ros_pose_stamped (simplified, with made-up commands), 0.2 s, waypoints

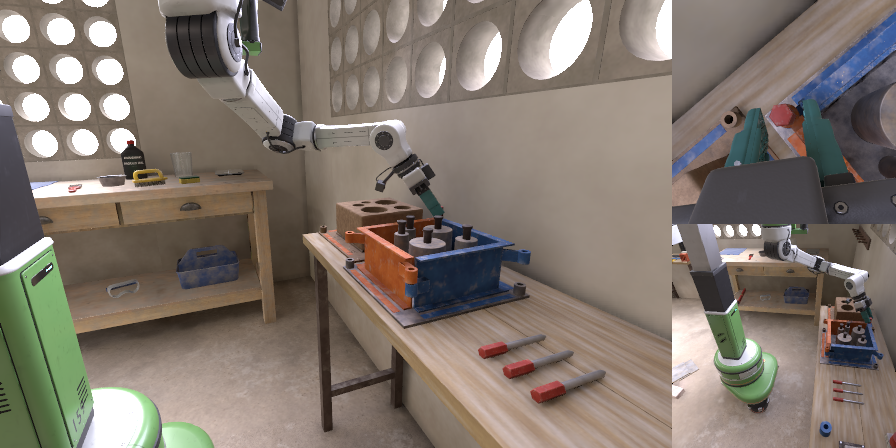R 845 -41 129, 50 -28 -82, -51 -86 -1, 31. Base. Camera 304 -742 335, 34 90 -27, 93 -36 -3
pose: {position: {x: 0.8452, y: -0.0407, z: 0.1293}, orientation: {x: 0.919, y: -0.255, z: 0.291, w: 0.074}}
gripper: {position: 0.0307}
base: {forward: 0.0000, left: 0.0000, turn_left: 0.000}

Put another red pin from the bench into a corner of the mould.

pose: {position: {x: 0.8447, y: -0.0416, z: 0.1456}, orientation: {x: 0.918, y: -0.259, z: 0.289, w: 0.077}}
base: {forward: 0.0003, left: -0.0007, turn_left: 0.000}
